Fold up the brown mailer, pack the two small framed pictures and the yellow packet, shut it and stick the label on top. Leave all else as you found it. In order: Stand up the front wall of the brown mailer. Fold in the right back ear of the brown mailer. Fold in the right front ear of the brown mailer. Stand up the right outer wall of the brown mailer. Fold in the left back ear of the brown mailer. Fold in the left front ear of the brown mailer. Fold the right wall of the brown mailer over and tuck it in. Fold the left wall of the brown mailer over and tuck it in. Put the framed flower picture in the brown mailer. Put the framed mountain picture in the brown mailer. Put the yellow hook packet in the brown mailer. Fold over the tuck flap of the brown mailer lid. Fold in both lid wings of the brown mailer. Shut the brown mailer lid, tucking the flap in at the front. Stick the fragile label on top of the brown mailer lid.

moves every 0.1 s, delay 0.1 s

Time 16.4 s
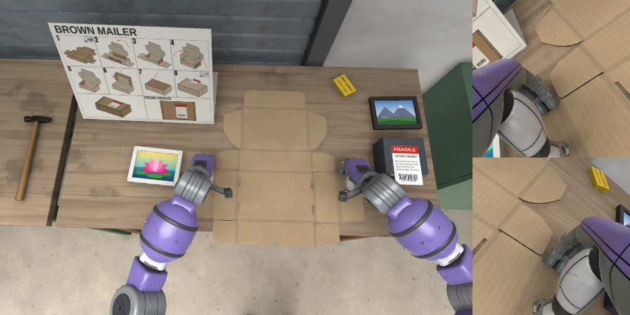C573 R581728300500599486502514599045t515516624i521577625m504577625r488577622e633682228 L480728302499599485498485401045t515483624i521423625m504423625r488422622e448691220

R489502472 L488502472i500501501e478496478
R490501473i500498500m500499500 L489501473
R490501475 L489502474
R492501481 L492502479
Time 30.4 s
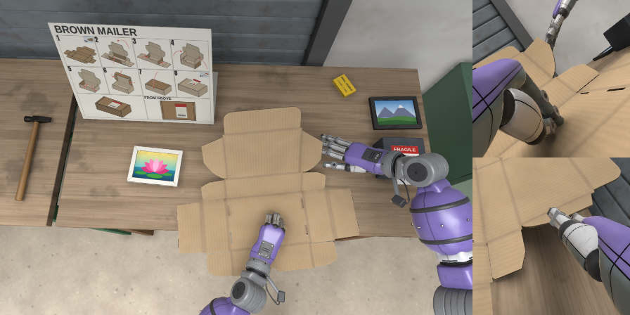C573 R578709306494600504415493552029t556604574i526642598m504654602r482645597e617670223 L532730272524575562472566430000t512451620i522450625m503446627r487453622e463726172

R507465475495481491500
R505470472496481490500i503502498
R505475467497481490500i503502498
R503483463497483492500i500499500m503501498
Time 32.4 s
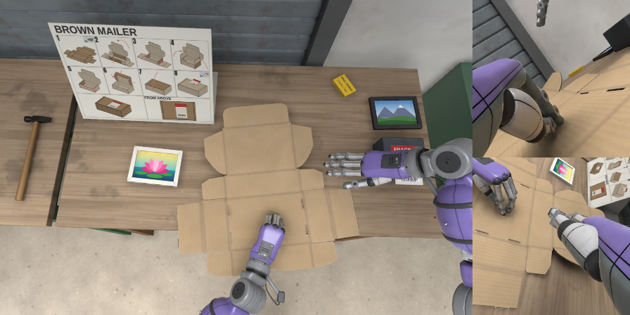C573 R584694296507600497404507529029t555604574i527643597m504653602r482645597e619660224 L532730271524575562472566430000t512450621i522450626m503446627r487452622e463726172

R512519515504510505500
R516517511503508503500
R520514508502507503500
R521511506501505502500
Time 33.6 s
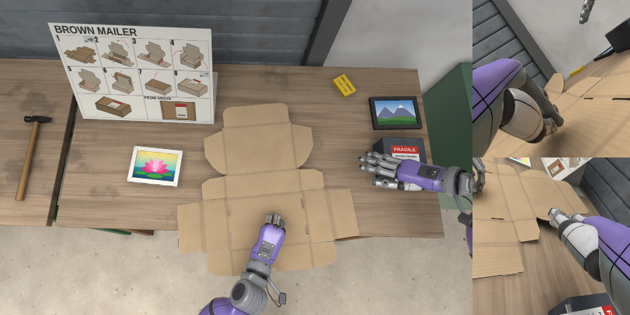C573 R605705292488599495417493555029t555604574i527643597m504653602r482645597e633670212 L532726271523577560473564428000t512452622i521451625m504447627r487451621e462726174

Lt504494498i499506498m501506497r501501499
Lt505494498i499507498
Lt504497499i499505498
R500500499 Lt503505501i501500500m500504498r500499501
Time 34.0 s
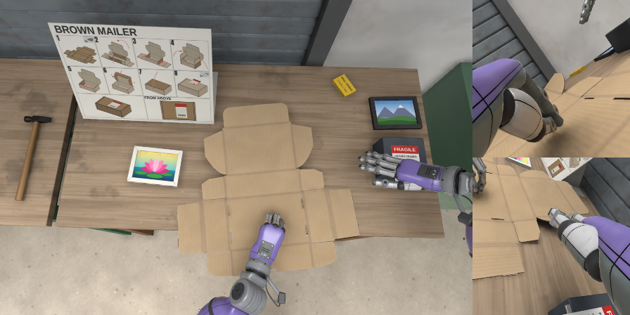C573 R605705293488599495417493555029t555604574i527643597m504653602r482645597e633670212 L531726271523577560472564429000t512451622i521451625m504447627r488451621e462726174

Lt503505501m500503498r499498501
Lt503504501i501498501
Lt502502501m500502499r499500500
Li501498501r500501500
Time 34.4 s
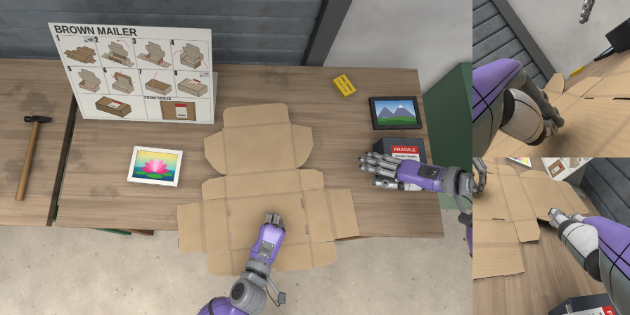C573 R605705292488599495417493555029t555604574i527643597m504653602r482645597e633670212 L531726271523577560472564429000t512454622i522452625m504448626r487449622e462726174

Rt501500500 Lt502502500
Rt511492504i499495505m500498502r500499500 Lm500502499
Rt523467521i497484516m500487512r501494506 Lt501503500
Rt514438538i496475521m500471519r503484514
Rt480414546i496468522m500466519r504476518
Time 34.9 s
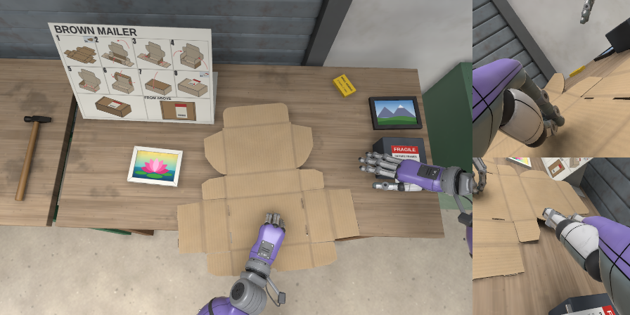C573 R605705292488599495417493555033t566595579i526638603m504650606r483643599e633670212 L531727271523577560472564429000t512454621i523451625m503448627r487450622e462726174

Rt441413531i497477513m500468512r504472517
Rt449443513i498486507m500480505
Rt466470499i499496502r501486505
Rt488489497
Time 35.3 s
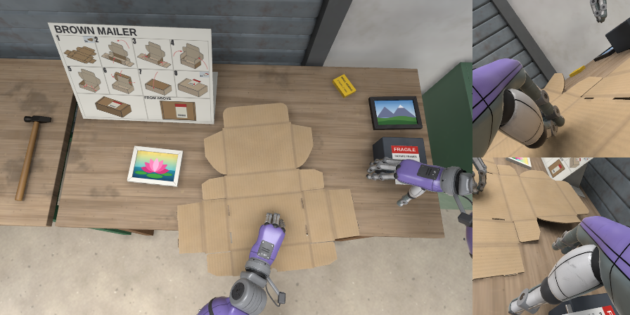C573 R605705292488599495417493555094t529499626i521607624m504610625r487614620e633670212 L531727271523577560472564429000t512455621i522452625m503448627r487450622e462726174

Rt493495499 Li501498501
L500499500500501501500t501503501r500499500
L501498500502504506500t500512503i502490503m500492501r499491501
L501498501504508511500t500528503i502475503m499481501r499478502
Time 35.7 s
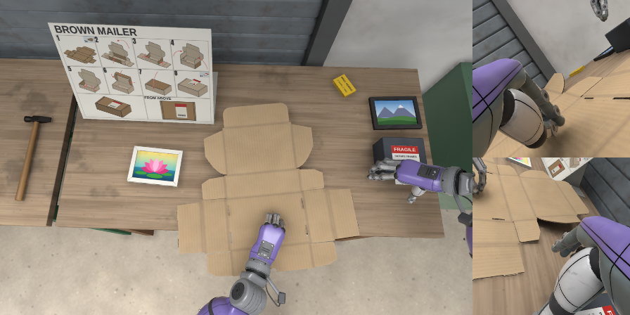C573 R605705292488599495417493555096t516487623i521604625m504607626r487607621e633670212 L531726271523577560472564429000t512455621i523451625m503448626r487450622e461725174

L500497501504510514500t500536502i501465501m500465501r499468500
L500498501504510514500t501528500i499472499m500473499r501476499
L500499501503510514500t502520500i498484498
L500500501503510514500t502517500i497495498m501495498r501493499
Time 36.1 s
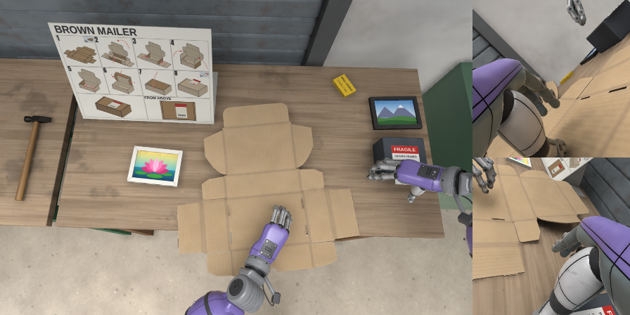C573 R605705292488599495417493555096t515488623i521604625m504607626r487607621e633670212 L531725271517576562451561438048t513481624i525418628m503418628r486421622e454720181

L499500501503510514500t502516500
L499500501504510514500t502514499
L499500501504510514500t502512500
L500500501504510514500t502508500m500501499r500499500
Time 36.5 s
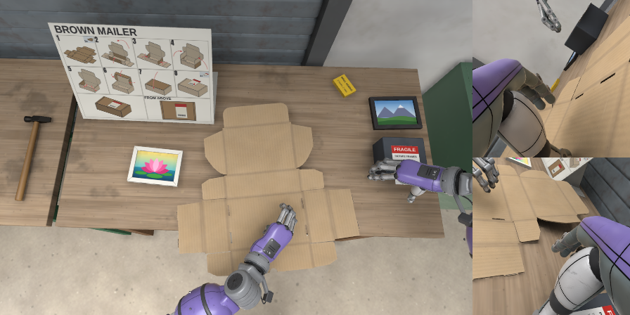C573 R605705292488599495417493555096t515488623i521604625m504607626r487607621e633670212 L531724272510576565430552450065t515493624i522413626m504413626r487414621e447713190

L500499501503510514500m500501500
L499498501503511514500t500501501i499501500e488477521
Re502497499 L499498501504511513500t499495500
L500497501504510514500t498493501
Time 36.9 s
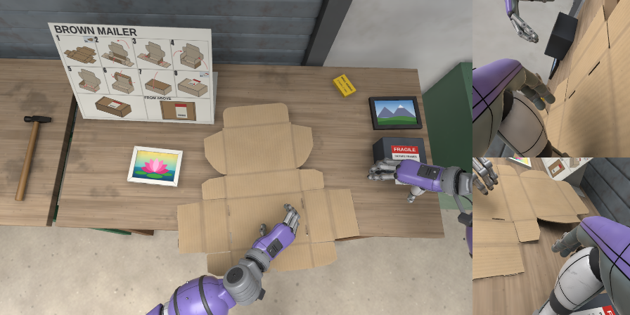C573 R605705292488599495417493555096t515488623i521604625m504607626r487607621e633670212 L531723272504573568414537465072t517501624i521413626m504414625r487413621e442705198

L501497501504510514500t499493500
L501498501504510514500
L500497501504510514500
L500499501503510513500
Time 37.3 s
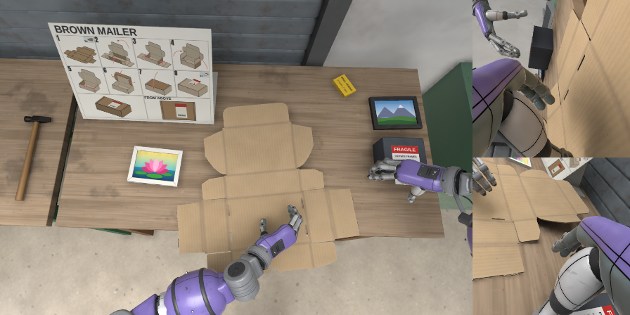C573 R605705292488599495417493555096t515488623i521604625m504607626r487607621e634669212 L531722273499569572404519481064t515493625i521414626m504414626r487413621e440697205

L500507500502506508500
L500514500
L501515499
L501513500
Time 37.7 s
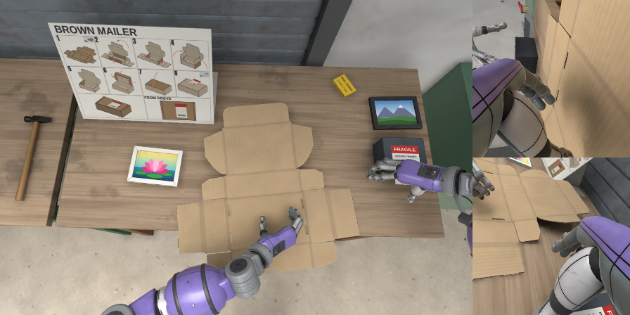C573 R605705292488599495417493555096t515488623i521604625m504607626r487607621e634669212 L531724273497566575401507490064t515493624i521414626m504414626r487413621e440694207

L500510500
L500507500
L500506500
L499507500
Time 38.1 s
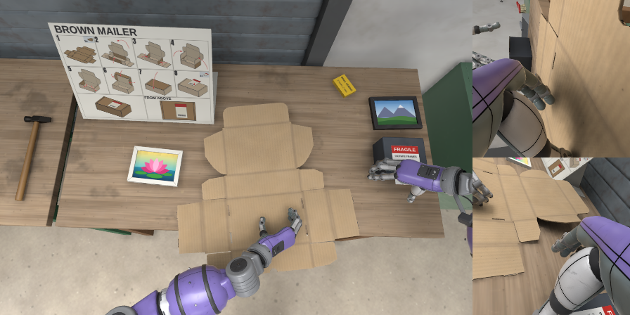C573 R605705292488599495417493555096t515488623i521604625m504607626r487607621e634669212 L531729273497566575401507490064t514493624i521414626m504414626r487413621e440696206

L499506500499500500500
L499506501
Lt504499500i502499499
Lt505499500
Lt506499501i503499500
Rt517511503i501506498m500503499r500501500
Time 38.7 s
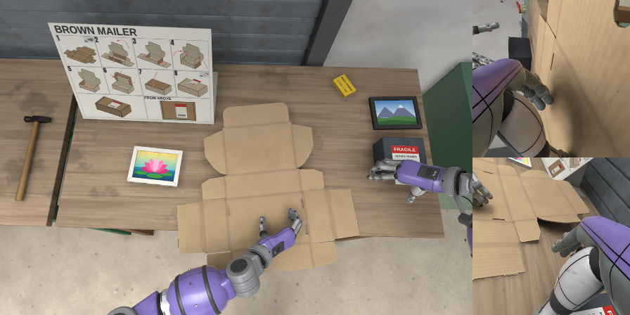C573 R605705292488599495417493555096t515488623i521604625m504607626r487607621e634669212 L531729273497566575401507490064t512493624i520414625m504414626r487413621e441696206

Rt548538497i502517492m500515497r499508498 Lt507499501
Rt560569479i504532480m500527492r498516493 Lt507499500i503500500
Rt539588459i505532477m500537482r496531482 Lt508499500
Rt496582454i504521483r497524484
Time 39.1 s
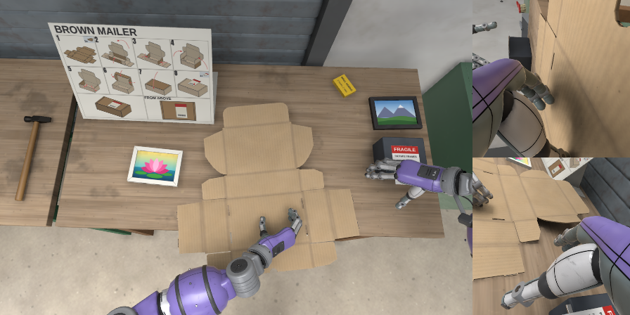C573 R604705292488599495417493555085t561521621i523620618m504622623r486615619e634669212 L531729273497566575401507490064t513493624i520414625m504414626r487413621e441696206

Rr498514490
Ri501503497m500508493r498509491 Lt508498501
Rt492507496i500501499m500506494 Lt509498501
Rt496503498 Li502500501
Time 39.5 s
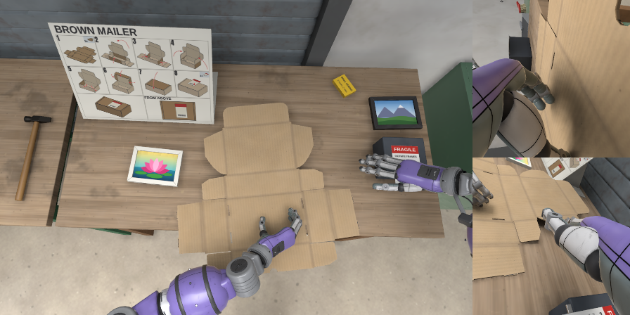C573 R605705292488599495417493555029t560601576i527641601m504649606r483640603e634669212 L531729273497566575401507490064t513493624i521414625m504414626r487413621e441696206

Rt497502500i500500499r500502498 L499507498t509498500 B501500500
Rt498501500 L499507496t510498500 B503500500
L499507494 B506500500
Ri500504495 L499507492 B508500500
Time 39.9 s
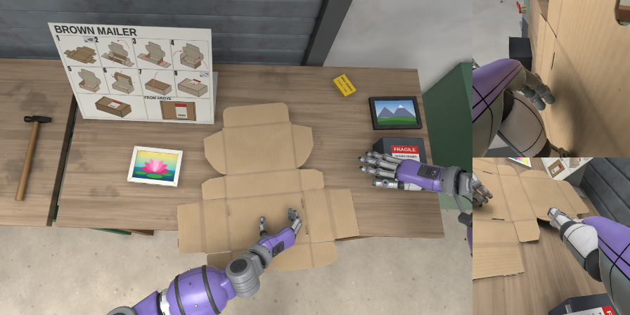C573 R604705293488599495417493555027t556604575i526639602m504654602r482645597e634669213 L531729273497565576401507490064t513493624i521414626m504414626r487413621e440696206

Rt501500500 L499507490 B509500500
L499507489t510499500 B511500500
Rt501500500 L499507487t511499500i502500500 B513500499
Rt499500500 L499507486 B514500499
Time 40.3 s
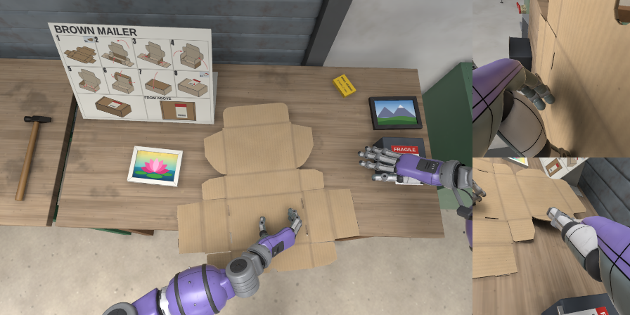C573 R605705297488599495417493555028t557603575i526640601m504654602r482645597e634669217 L531729273498565576401507491064t514492624i521413626m504414626r487413621e439697208

L499507485 B514500500
Rt499500500 L499507484t511498500 B515500500
L499507484 B515500500
L499507484t512498500i502500500e496502493 B515500499
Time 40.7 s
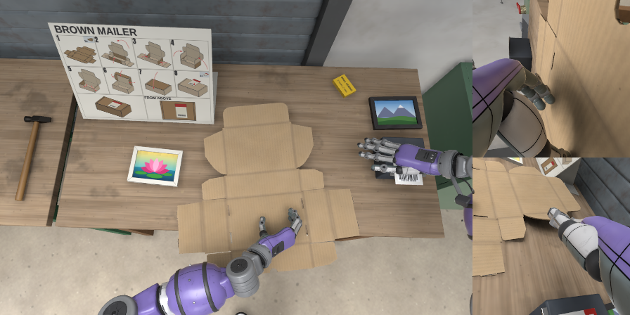C573 R605705303488599495417493555028t556603575i526641601m504654602r482645597e634669223 L531729273498565576401507491064t514493624i521414626m504414626r487413621e438699212

L499507484 B515500499
L500507485 B514500500
L500507485t512497500 B514500500
L499507487 B512500500
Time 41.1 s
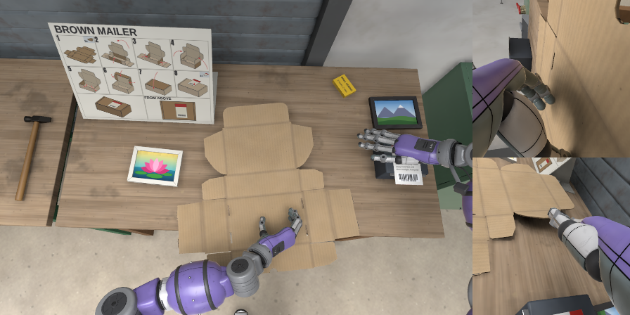C573 R605705309488599495417493555028t556604575i526641601m504654602r482645597e634669229 L531729273498565576401507491065t514494624i521414625m504414626r487413621e437699216

L499507488i502499500 B511500500
L500507490t512496501 B509500500
L500507493i501499500 B507500499
L500507495t513495501 B505500499
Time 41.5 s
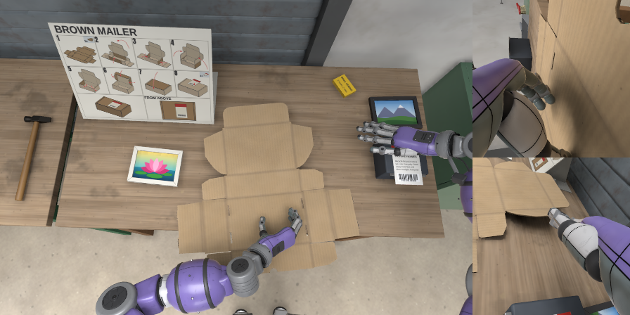C573 R606705314488599495417493555028t556604575i526641601m504654602r482645597e634669234 L531729273498565576401507491065t514494624i521414625m504414626r487413621e436701218

Ri500499500 L500507497t513495500i501498500
Ri501503496
hold
Lt513495500i501498500
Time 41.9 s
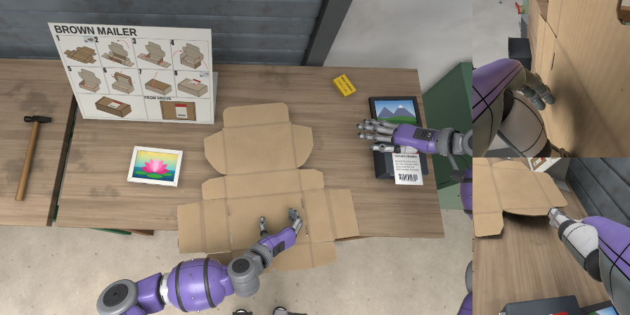C573 R606705316488599495417493555027t556604575i526639603m504654602r482645597e634669235 L531729273497565576401506491064t514494625i521414625m504414626r487413621e436701219

Lt513495500i501498500
Ri500503496
Ri500499500 Lt514494500
Ri500503496 Lt514494499i501497500
hold
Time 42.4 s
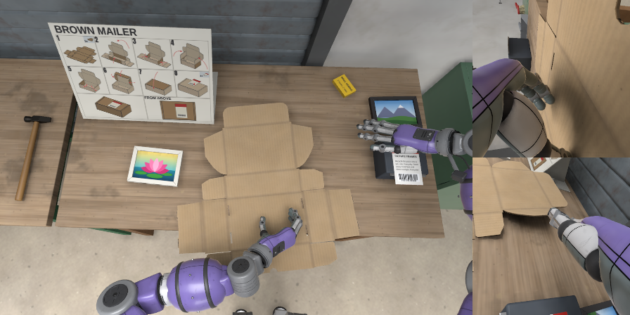C573 R606705315488599495417493555027t556604575i526639602m504654602r482645597e635669235 L531729273497565576401506491064t514494624i521414625m504414626r487413621e436701219

hold
hold
R481517507502498497500i500499500 L500501500500500500500
R463534514505496495500i500503496 Lt514493500
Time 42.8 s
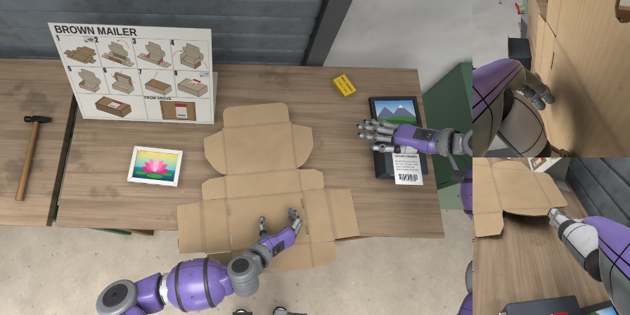C573 R605705316489599496417493555028t556604575i526641600m504654602r482645597e635669235 L531729273497565576401506491064t515493624i521413625m504414626r487413621e436701219

R459540515505496494500 Li500501500
R466539511505497495500 L501504500
R475538508505497498500 Lt509495500i499502500
R484535505505497500500 Lt509496501
